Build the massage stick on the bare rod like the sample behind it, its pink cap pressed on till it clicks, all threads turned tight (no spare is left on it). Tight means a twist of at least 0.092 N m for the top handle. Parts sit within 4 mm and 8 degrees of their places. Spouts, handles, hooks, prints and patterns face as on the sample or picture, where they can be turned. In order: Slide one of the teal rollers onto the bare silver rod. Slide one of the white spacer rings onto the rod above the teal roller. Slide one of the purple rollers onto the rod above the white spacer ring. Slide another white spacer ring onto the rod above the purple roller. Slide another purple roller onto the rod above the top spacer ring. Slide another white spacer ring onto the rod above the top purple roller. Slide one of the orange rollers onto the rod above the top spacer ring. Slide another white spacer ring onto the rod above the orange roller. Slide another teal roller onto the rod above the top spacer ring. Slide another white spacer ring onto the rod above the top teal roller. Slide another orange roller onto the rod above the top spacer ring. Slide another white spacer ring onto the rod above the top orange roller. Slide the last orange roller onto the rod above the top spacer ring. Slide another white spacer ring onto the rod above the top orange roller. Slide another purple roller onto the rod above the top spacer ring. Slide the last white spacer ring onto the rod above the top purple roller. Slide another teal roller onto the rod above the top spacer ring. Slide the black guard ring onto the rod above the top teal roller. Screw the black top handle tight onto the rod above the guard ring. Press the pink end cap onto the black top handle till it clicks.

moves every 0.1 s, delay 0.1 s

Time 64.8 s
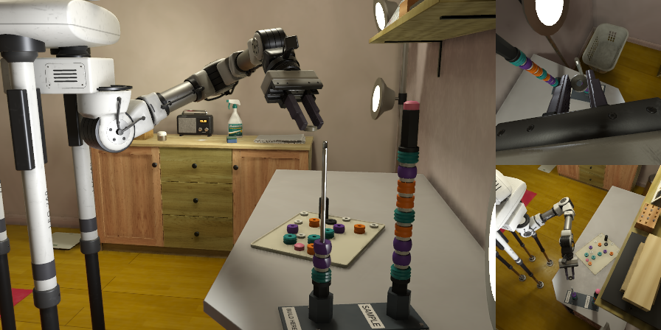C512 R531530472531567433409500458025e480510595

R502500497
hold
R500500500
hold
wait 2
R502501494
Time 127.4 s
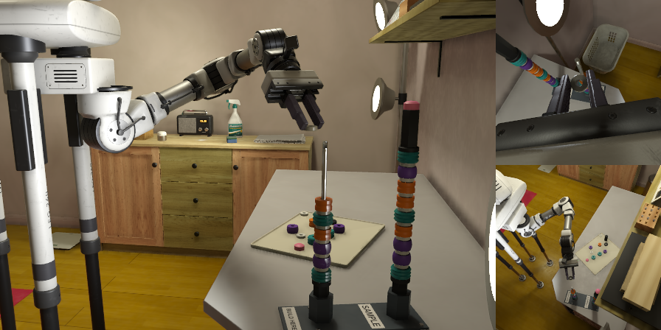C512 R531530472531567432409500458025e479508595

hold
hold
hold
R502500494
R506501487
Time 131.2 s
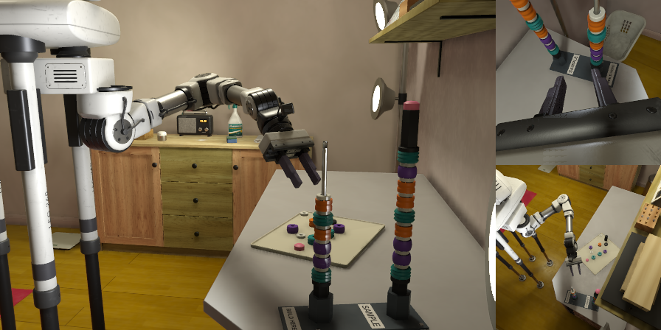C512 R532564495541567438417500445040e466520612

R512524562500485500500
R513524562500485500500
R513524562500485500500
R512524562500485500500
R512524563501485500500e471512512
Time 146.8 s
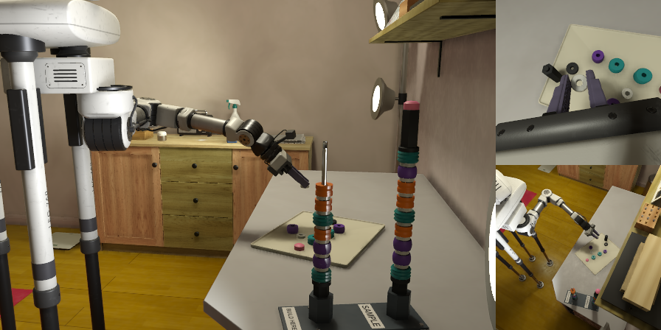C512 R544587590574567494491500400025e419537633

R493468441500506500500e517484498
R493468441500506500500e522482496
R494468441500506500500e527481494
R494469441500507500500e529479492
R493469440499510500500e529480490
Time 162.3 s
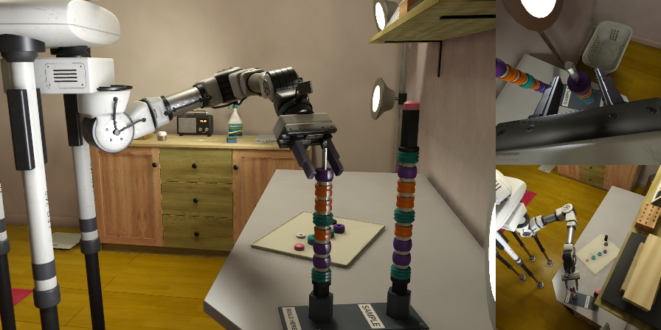C512 R536551462531567433409500458051e487515587

R489496524
R485496534499500500484
R487501542500496500500
R492509547500491500500
R500520552500484500500
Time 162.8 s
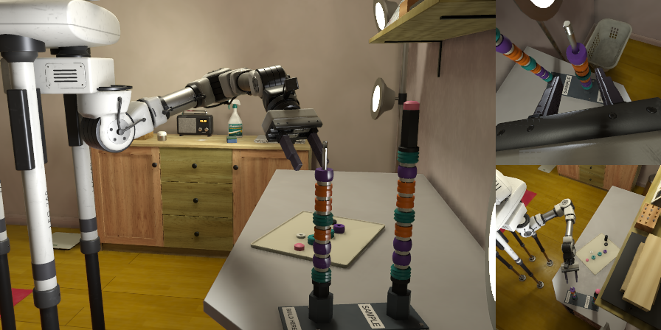C512 R530550479534567434411500454044e474515604

R505528555500479500500
R507532557501477500500e467502526
R508533558500476500500
R508533558500476500500
R507533558500477501500
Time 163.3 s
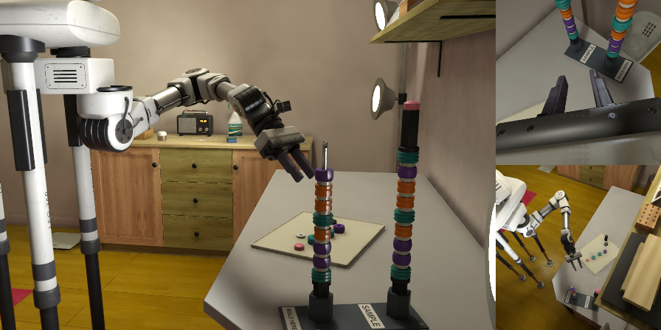C512 R533566509558566452436500423035e457519619

R506533558500481501500
R506533557501486500500e468522520
R505533556501491500500e466517516
R505533556501493500500e465515514
R505533556500494500500e467516511
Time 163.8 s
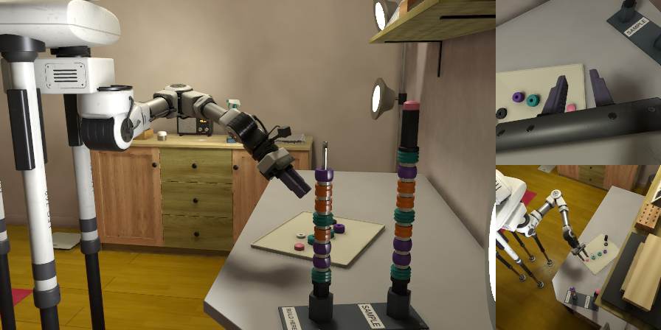C512 R536582537568567469459500409035e443529627

R505533555500494500500e470516509
R504533552500494500500e473518507
R504533547500494500500e478519505
R503532534500496500500e487517503
R501530520
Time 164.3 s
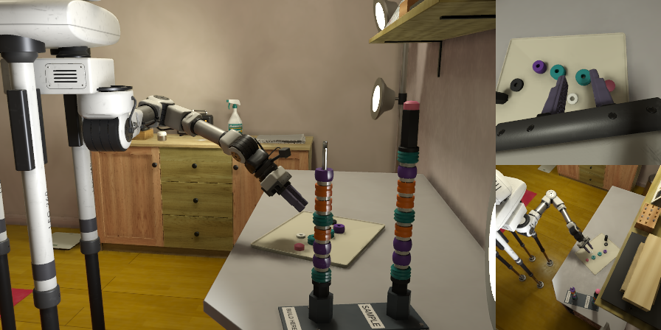C512 R539600566571567477469499405035e427538632

R500524510
R500517504
R500511501
R500507500
hold
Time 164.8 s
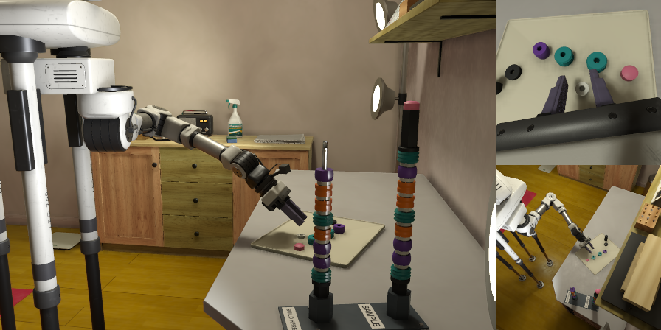C512 R540612572571567478471500404035e425546632

R500501500
hold
hold
R500504500
R500510500
R501514500
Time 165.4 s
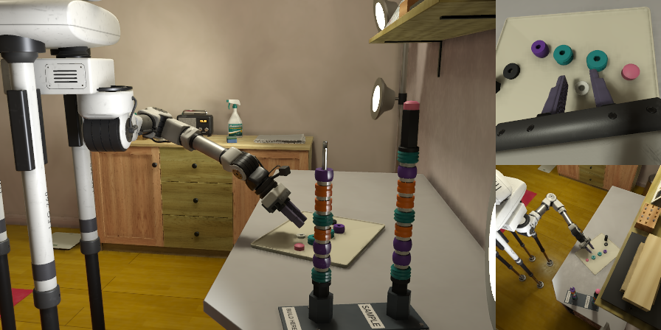C512 R539614571571567478471500404035e425549632

R501516500e502509499
R500514500e501508499
R499510500
R500506501
R500504500500500500465
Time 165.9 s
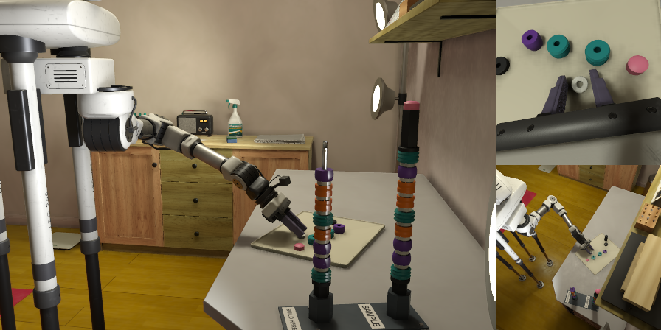C512 R540620572571567478471500404035e425553631

hold
hold
hold
hold
hold
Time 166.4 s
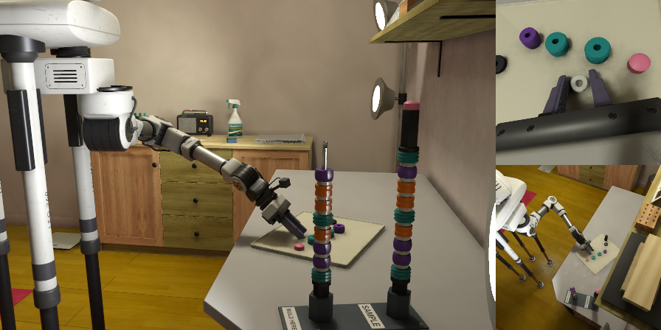C512 R540621572571567478471500404026e425554631

R500499500
R500493500
R500485500
R500472499
R500460495e503466502
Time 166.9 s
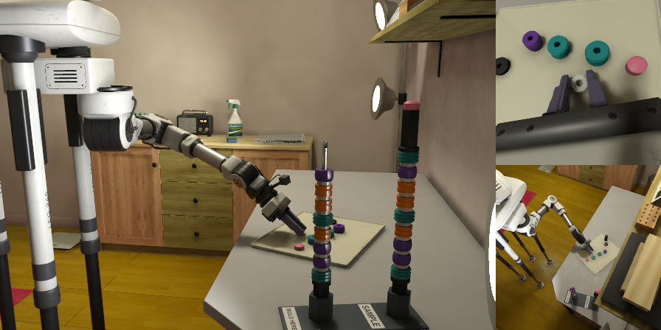C512 R540617572571567478471500404025e425549632

R498455483500501500500
R497455471500503500500
R496456460500505500500e516472496
R496456452500506500500e522471494
R495456448500506500500e526472491
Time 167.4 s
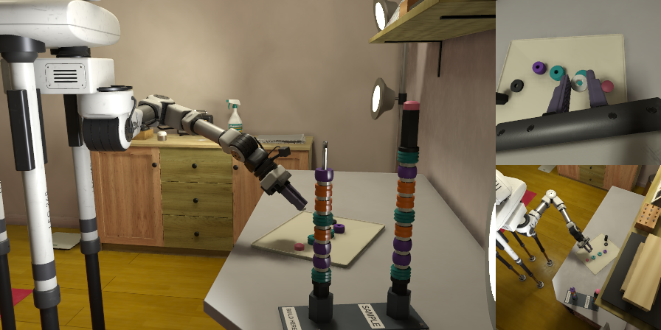C512 R538595560570567475467500406025e429535631

R495456448500506500500e529474488
R495457448500506500500e530473486
R495457448500506500500e530471484
R494457447499510500500e526470482
R494456447499515500500
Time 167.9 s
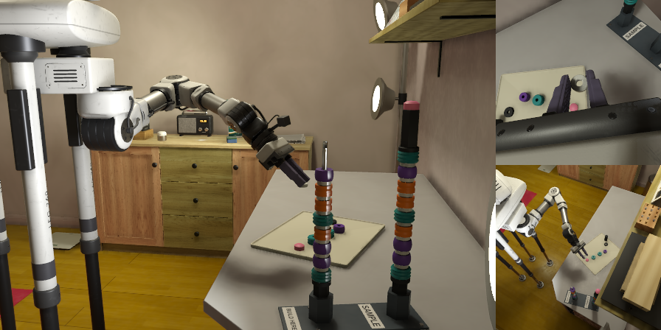C512 R535571532567567468457500410025e445519625

R494456446500520500500
R493456446500522500500
R492456446499522500500
R492457447499522500500
R492459448499523500500
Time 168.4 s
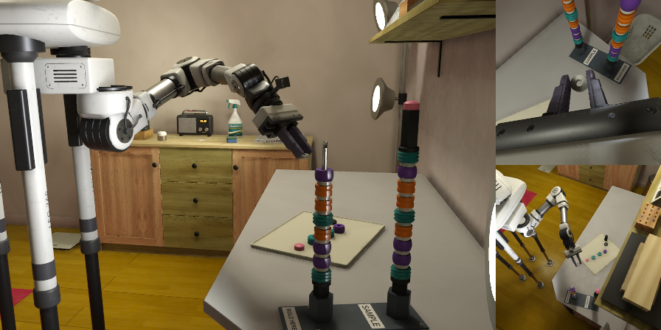C512 R531547503552567447428500430025e458507614

R493462451499522500500
R498472457500516500500
R503483463500509500500
R505493472500504499500
R506499482
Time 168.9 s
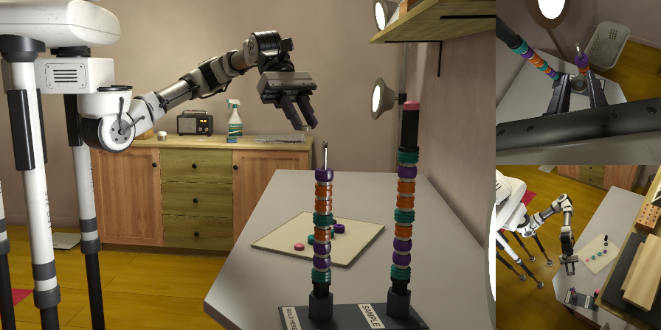C512 R529530478532567433410500457025e475508599

R505501489499500500500
R504501494
R502501497500500500500
hold
hold
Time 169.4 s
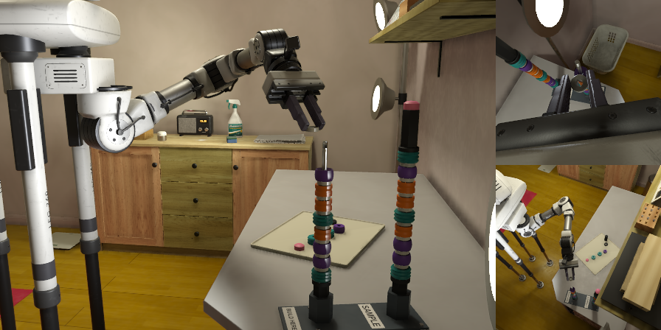C512 R531530472531567432409500458025e479507594

hold
hold
R502500495
R505501489
R509502481
R511502477e517506479
